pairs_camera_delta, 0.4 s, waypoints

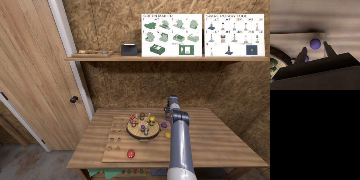R 347 274 937, 0 87 49, 96 -13 23, 59. Base. Camera 760, 0 -87 -49

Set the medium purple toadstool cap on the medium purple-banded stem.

position x=+0 y=+27 z=+12 | base forward=+0 left=+0 turn_left=+0.0
